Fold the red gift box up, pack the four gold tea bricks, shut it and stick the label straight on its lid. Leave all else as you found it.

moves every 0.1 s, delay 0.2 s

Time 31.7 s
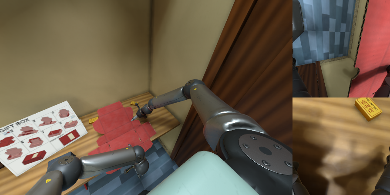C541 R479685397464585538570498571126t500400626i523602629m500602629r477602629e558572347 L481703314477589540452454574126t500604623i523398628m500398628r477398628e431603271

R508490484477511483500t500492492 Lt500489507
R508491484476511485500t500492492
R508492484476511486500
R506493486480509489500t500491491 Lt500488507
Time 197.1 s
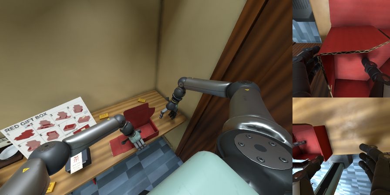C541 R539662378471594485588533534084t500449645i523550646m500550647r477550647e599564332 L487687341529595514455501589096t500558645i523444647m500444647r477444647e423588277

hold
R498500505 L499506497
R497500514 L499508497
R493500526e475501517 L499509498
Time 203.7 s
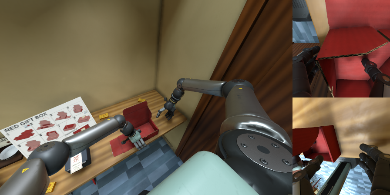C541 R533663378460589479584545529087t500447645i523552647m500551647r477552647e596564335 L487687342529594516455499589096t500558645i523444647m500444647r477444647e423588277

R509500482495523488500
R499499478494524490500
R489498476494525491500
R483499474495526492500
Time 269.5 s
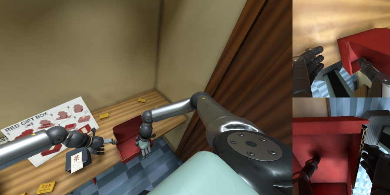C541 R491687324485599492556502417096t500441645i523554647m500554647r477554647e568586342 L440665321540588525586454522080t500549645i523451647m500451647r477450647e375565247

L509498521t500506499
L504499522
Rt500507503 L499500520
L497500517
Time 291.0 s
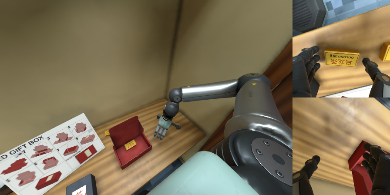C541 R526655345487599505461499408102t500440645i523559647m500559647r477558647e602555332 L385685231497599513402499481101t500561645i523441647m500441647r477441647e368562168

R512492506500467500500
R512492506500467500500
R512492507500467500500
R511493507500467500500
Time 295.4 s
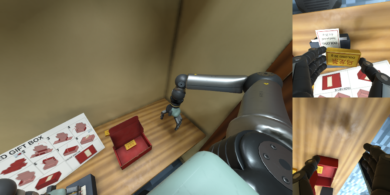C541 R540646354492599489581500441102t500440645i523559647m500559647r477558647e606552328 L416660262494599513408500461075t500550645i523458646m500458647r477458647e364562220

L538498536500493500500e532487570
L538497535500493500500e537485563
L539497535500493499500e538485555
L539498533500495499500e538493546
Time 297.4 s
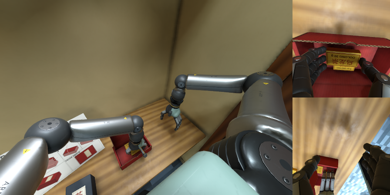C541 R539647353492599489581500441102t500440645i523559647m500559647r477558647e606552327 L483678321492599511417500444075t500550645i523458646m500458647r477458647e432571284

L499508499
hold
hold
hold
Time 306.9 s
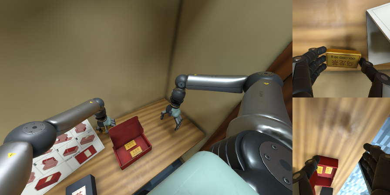C541 R540647353492599489581500441102t500440645i523559647m500559647r477558647e606552327 L425671358494599513408500460075t500550645i523458647m500458647r477457646e419566281

L507449490500498500500e489464495
L508448489
L508448489499498500500
L509448489499498500500
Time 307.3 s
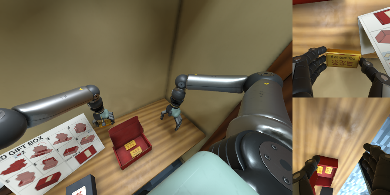C541 R540646353492599489581500441102t500440645i523559647m500559647r477558647e606552327 L428645355494599513409500458075t500550645i523458647m500458647r477457646e410545278

L510451487500498500500e500467494
L515456481500498500500e500463491
L520460475500497500500e502461489
L527471468e501469489
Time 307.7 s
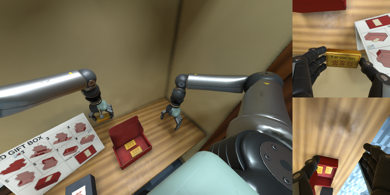C541 R540647353492599489581500441102t500440645i523559647m500559647r477558647e606552327 L432624350493599513411500455075t500550645i523458647m500458647r477457646e408530274

L531481464499498500500e504472490
L532488462499498500500e504480493
L533492462500498500500e503488496
L534496462500498500500e507488497
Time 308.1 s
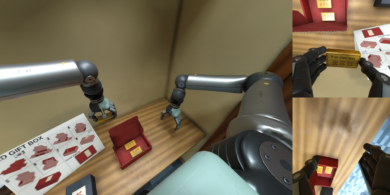C541 R540647353492599489581500441102t500440645i523559647m500559647r477558647e606552327 L443613339493599513412500452075t500550645i523458647m500458647r477457646e408520270

L535500462500498500500e513487499
L535507463499498500500e514494504
L533513467499498500500e513503509
L529524474500498499500e514514514
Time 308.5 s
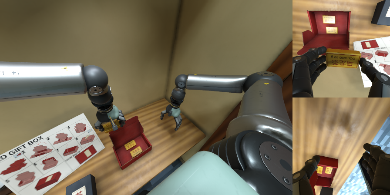C541 R540647353492599489581500441102t500440645i523559647m500559647r477558647e606552327 L460612321492599513414500449075t500550645i523458647m500458647r477457646e412513269

L525535481500497499500e516521518
L518542490
L514546496500498500500
L512548501
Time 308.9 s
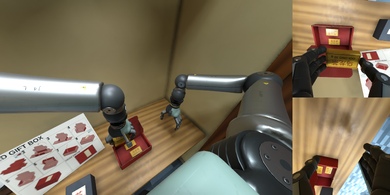C541 R539647354492599489581500441102t500440645i523559647m500559647r477558647e606552328 L472624311492599512416500446075t500550645i523458647m500458647r477457646e418521276

L511549506500499500500e515542517
L509549511e514541514
L506547515e515539511
L501544520e506544507
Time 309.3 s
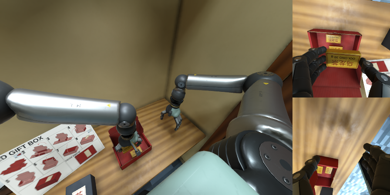C541 R539647353492599489581500441102t500440645i523559647m500559647r477558647e606552328 L477643312492599511417499444075t500550645i523458647m500458647r477457646e424533282

Re499502502 L495540522e499550503
L488535523e498541500
L485532523501500499500e497537498
Re499497501 L487528518e498531497
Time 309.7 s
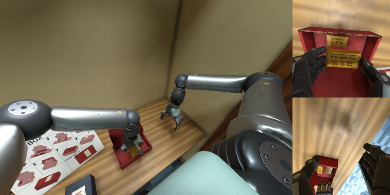C541 R539646353492599489581500441102t500440645i523559647m500559647r477558647e606552327 L478663321492599511417499444075t500550645i523458647m500458647r477457646e427552285

L490524513e501526497
L495519506e504520498
L498515501500500500500e504519498
L500508499
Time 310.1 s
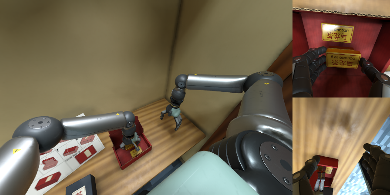C541 R539647353491599489581500441102t500440645i523559647m500559647r477558647e606552327 L472676330492599512417500444075t500550645i523458647m500458647r477457646e426566284

hold
hold
hold
hold
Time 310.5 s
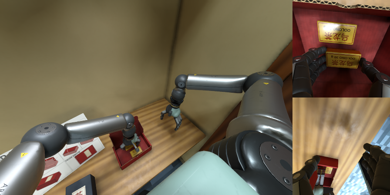C541 R539647353492599489581500441102t500440645i523559647m500559647r477558647e606552327 L472680330492599511417500444075t500550645i523458647m500458647r477457646e427571283

hold
L500499499
L500500500
hold
L499499499
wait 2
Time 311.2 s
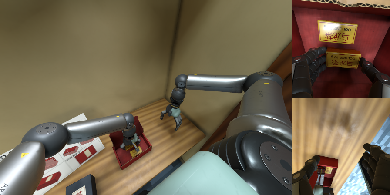C541 R539647353492599489581500441102t500440645i523559647m500559647r477558647e606552327 L472680331492599511417500444075t500550645i523458647m500458647r477457646e427571283

Lt500493500i500504500m500505500r500504500
L500500499t500499500i500500501m500500501r500500501
Lt500501500i500499500m500499500r500499500
hold
L500499498t500501500i500499499m500499499r500499499
L500496497t500501500i500499500m500499500r500499500
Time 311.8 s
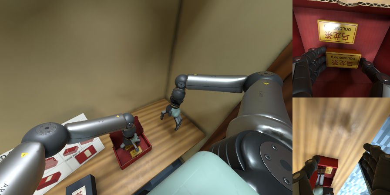C541 R539647353492599489581500441102t500440645i523559647m500559647r477558647e606552327 L472681331492599511417500444078t500552645i523457647m500456647r477456647e427571283

L503488493t500505500i500495500m500495500r500495500
L507479488t500508500i500490500m500490500r500490500
L511468482t500509500i500487500m500487500r500488500
L512462477t500507500i500489500m500489500r500489500
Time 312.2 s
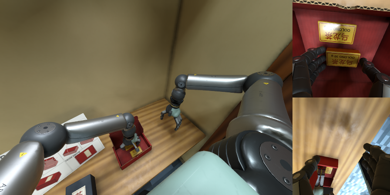C541 R539647353492599489581500441102t500440645i523559647m500559647r477558647e606552327 L473677329492599511417500444083t500554645i523454647m500454647r477453646e426568283

L508465474t500503500
L500473473e492476500
L487483472e485475497
L476491469e475483492
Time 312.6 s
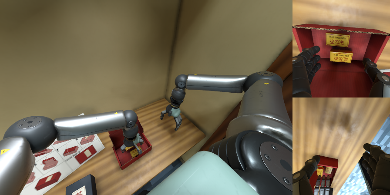C541 R539647353492599489581500441102t500440645i523559647m500559647r477558647e606552327 L477664321492599512417500444102t500561645i523442647m500442647r477442647e422563283

L467496466500500500500e466491487
L461497464
L457497464
L457498466
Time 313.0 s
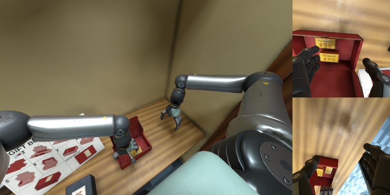C541 R539646353492599489581500441102t500440645i523559647m500559647r477558647e606552327 L466659306492599512417500444102t500561645i523441647m500441647r477441647e407553277

L456499467t500499500e461494473
L456499468500501500500
L456499467500502500500
L457499466500503500500
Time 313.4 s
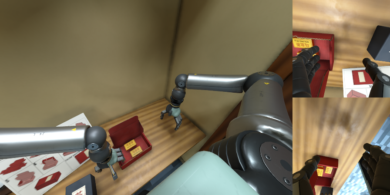C541 R540646353492599489581500441102t500440645i523559647m500559647r477558647e606552327 L450658293492599512417500444102t500561645i523441647m500441647r477441647e393552268

L457498466500504500500t500501500
L457498465500504500500
L457499465500504500500
L457499465499504501500
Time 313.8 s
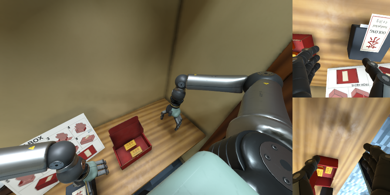C541 R540647353492599489581500441102t500440645i523559647m500559647r477558647e606552328 L429658277493599512414501449101t500561645i523441647m500441647r477441647e372551242

L458499465500504500500
L458499465500504500500e482507420
Re498499503 L457499464500504500500e491513415
L457498465500504500500e501511416
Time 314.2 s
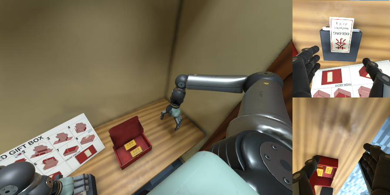C541 R540647354491599489581500441102t500440645i523559647m500559647r477558647e606552328 L413658264494599513412500453102t500561645i523441647m500441647r477441647e363551219

L457498465500503500500e508506422
L457499465500503501500
L458499466500504501500
L458498466500504500500
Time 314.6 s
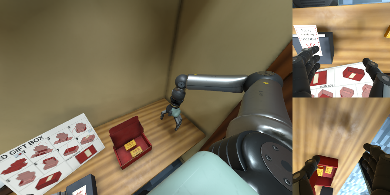C541 R540647354492599489581500441102t500440645i523559647m500559647r477558647e606551328 L394657250495599513409501458102t500561645i523441647m500441647r477441647e363555183

L459498466500504500500
L459499466500504500500
L459499467500504501500
L460499467500504501500e519505475
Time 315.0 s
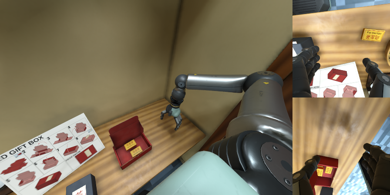C541 R540647354492599489581500441102t500440645i523559647m500559647r477558647e606551328 L376657235495599513407500463102t500561645i523441647m500441647r477441647e373557157

L467498473500503500500e514505482
L477498480500502500500e509503489
L488499490e504502495
Le500501500
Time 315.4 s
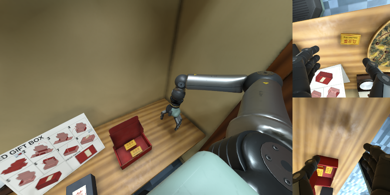C541 R540647354492599489581500441102t500440645i523559647m500559647r477558647e606551329 L359657221496599513405501468102t500561645i523441647m500441647r477441647e382559145

hold
hold
hold
hold
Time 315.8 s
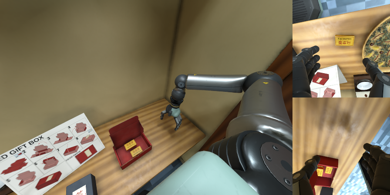C541 R540647354492599489581500441102t500440645i523559647m500559647r477558647e606551329 L356657219496599513405500469102t500561645i523441647m500441647r477441647e383560144

hold
L501500500
hold
hold
hold
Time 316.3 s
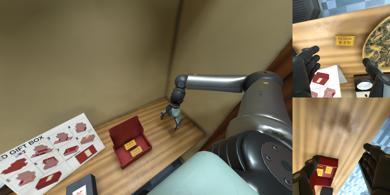C541 R540647354492599489581500441102t500440645i523559647m500559647r477558647e606551328 L356657219496599513405500469102t500561645i523441647m500441647r477441647e382560144

L499508498500499500500
L498519496500497500500
L497532496500496500500
L497541497501497500500
L498545498501498500500e482495523
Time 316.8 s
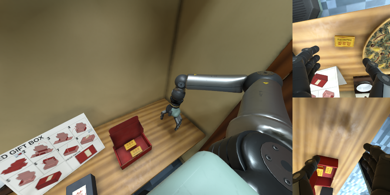C541 R540647354492599489581500441102t500440645i523559647m500559647r477558647e606551329 L355662218495599513406500466102t500561645i523441647m500441647r477441647e380559147

L499542498e482496526
L501534499
L501522500
L501510499500500501500
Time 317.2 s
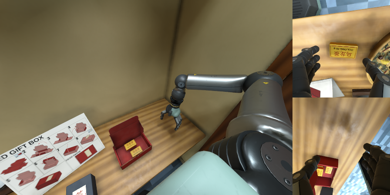C541 R540647354492599489581500441102t500440645i523559647m500559647r477558647e606551328 L354682217496599513407500464102t500561645i523441647m500441647r477441647e374558156

hold
hold
hold
L499499500t500498500i500501500m500501500r500502500
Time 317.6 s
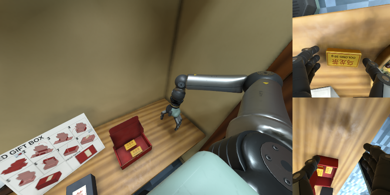C541 R540647354492599489581500441102t500440645i523559647m500559647r477558647e606551328 L354686217495599513407500464102t500561645i523441647m500441647r477441647e373559158

L498499499t500495500i500505500m500505500r500505500
L497499498t500491500i500508500m500508500r500509500
L498499498t500489500i500510500m500511500r500511500
L499499499t500491500i500511500m500511500r500512500
